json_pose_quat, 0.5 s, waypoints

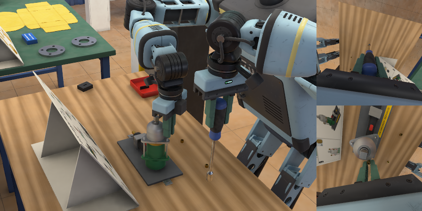R 428 37 152, 0 0 -100, -86 -51 0, 9. L 437 273 334, 1 0 -100, 100 -1 1, 29. Base. Camera 925 925 849, -39 -76 -51, -89 45 2
{"right": {"position": [0.428, 0.037, 0.152], "rotation": [0.001, 0.868, -0.497, 0.000], "gripper": 0.009}, "left": {"position": [0.437, 0.273, 0.334], "rotation": [0.004, 0.712, 0.702, 0.001], "gripper": 0.029}, "base": [0.000, 0.000, 0.000]}

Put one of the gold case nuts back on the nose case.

{"right": {"position": [0.428, 0.039, 0.136], "rotation": [-0.002, 0.868, -0.497, 0.001], "gripper": 0.000}, "left": {"gripper": 0.000}}
